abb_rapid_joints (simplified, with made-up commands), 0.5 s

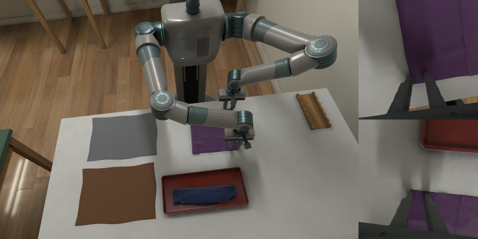R joints 88 -2 -95 75 -90 85 -98, 603 132 874, 0 0 -100, -8 -100 0, 28. L joints 111 32 -125 142 83 -62 102, 383 151 874, 0 0 -100, -8 -100 0, 28. Torso joints 664. Base. Camera 1036 -133 1934, -51 1 -86, 11 99 -6
T_ROB_R: MoveAbsJ [88.4,-2.4,-95.0,75.2,-90.4,84.8,-98.0], v10, fine, tool0;
T_ROB_R: g_MoveTo 28.2;
T_ROB_L: MoveAbsJ [110.6,31.9,-124.5,141.6,82.6,-62.2,101.6], v10, fine, tool0;
T_ROB_L: g_MoveTo 28.2;
Set_torso [664.2];
Set_base [0.0,0.0,0.0];

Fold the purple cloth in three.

T_ROB_R: MoveAbsJ [88.2,-1.7,-95.2,76.0,-90.6,84.6,-97.6], v10, fine, tool0;
T_ROB_R: g_MoveTo 10.7;
T_ROB_L: MoveAbsJ [109.9,31.0,-124.3,141.3,82.2,-62.1,102.4], v10, fine, tool0;
T_ROB_L: g_MoveTo 13.2;
Set_torso [663.3];
Set_base [0.0,-0.1,0.0];
